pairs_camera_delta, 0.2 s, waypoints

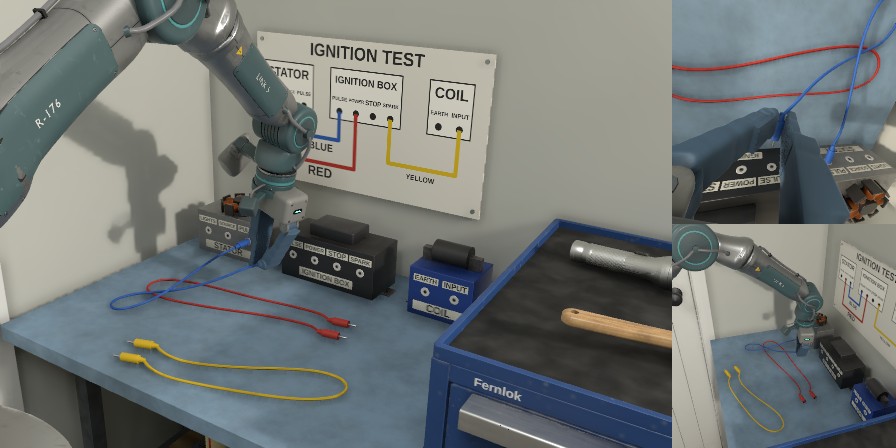R -127 60 1180, -20 86 47, -71 -46 53, 9. Base. Camera 1351, 3 -93 -36

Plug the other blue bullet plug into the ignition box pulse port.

position x=+13 y=+0 z=+22 rotation rx=+2.5 ry=-8.9 rz=-1.4 grip=-1 | base forward=+1 left=+1 turn_left=+0.0
